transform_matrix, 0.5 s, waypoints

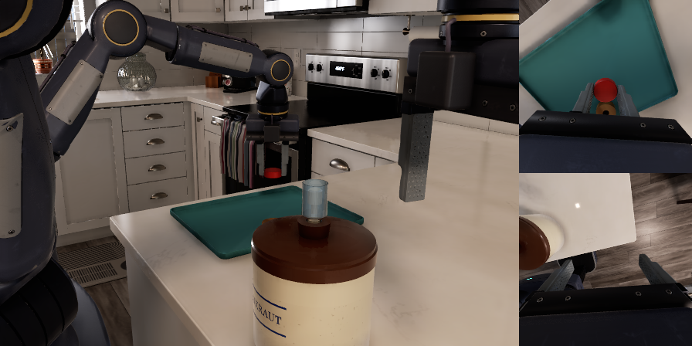R 389 -447 275, -1 0 -100, -8 -100 0, 110. L 589 226 111, 5 8 -100, 85 -52 0, 38. Base. Camera 104 -675 400, 43 86 -28, 89 -45 0
right matrix: 0.996 -0.084 -0.007 0.389 -0.084 -0.996 0.000 -0.447 -0.007 0.000 -1.000 0.275; gripper: 0.110
left matrix: 0.517 0.854 0.049 0.589 0.851 -0.520 0.079 0.226 0.093 0.001 -0.996 0.111; gripper: 0.038
base: 0.000 0.000 0.000

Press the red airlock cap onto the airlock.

right matrix: 0.996 -0.084 -0.007 0.389 -0.084 -0.996 0.001 -0.447 -0.007 0.000 -1.000 0.275
left matrix: 0.897 0.434 0.077 0.539 0.433 -0.901 0.038 0.101 0.086 -0.001 -0.996 0.180; gripper: 0.000
